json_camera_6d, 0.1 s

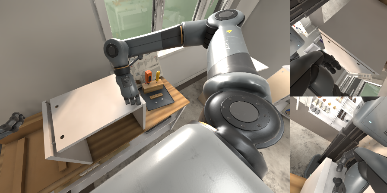R -55 14 486, -2 52 85, 35 81 -48, 5, tips 17 31 108, 25 61 109, 6 44 73, -13 40 65. L -471 62 344, 17 -74 66, -87 -42 -24, 62, tips 17 -8 124, 27 -86 125, 6 -87 124, -16 -87 121. Base. Head -33 54. Camera 1519, 0 -59 -80
{"right": {"position": [-0.055, 0.014, 0.486], "rotation": [0.938, -0.285, 0.197, 0.345, 0.805, -0.482], "gripper": 0.005, "thumb": [0.017, 0.031, 0.108], "index": [0.025, 0.061, 0.109], "middle": [0.006, 0.044, 0.073], "ring": [-0.013, 0.040, 0.065]}, "left": {"position": [-0.471, 0.062, 0.344], "rotation": [-0.456, 0.531, 0.714, -0.874, -0.421, -0.244], "gripper": 0.062, "thumb": [0.017, -0.008, 0.124], "index": [0.027, -0.086, 0.125], "middle": [0.006, -0.087, 0.124], "ring": [-0.016, -0.087, 0.121]}, "base": [0.000, 0.000, 0.000], "head": [-0.568, 0.934]}

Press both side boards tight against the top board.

{"right": {"position": [-0.051, -0.002, 0.478], "rotation": [0.896, -0.378, 0.232, 0.443, 0.770, -0.459], "gripper": 0.001, "thumb": [0.018, 0.034, 0.106], "index": [0.025, 0.057, 0.107], "middle": [0.006, 0.044, 0.072], "ring": [-0.013, 0.040, 0.064]}, "left": {"position": [-0.472, 0.066, 0.348], "rotation": [-0.384, 0.594, 0.707, -0.909, -0.378, -0.176], "gripper": 0.060, "thumb": [0.017, -0.008, 0.123], "index": [0.027, -0.085, 0.125], "middle": [0.006, -0.085, 0.124], "ring": [-0.017, -0.087, 0.121]}, "base": [0.000, 0.000, 0.000], "head": [-0.567, 0.934]}
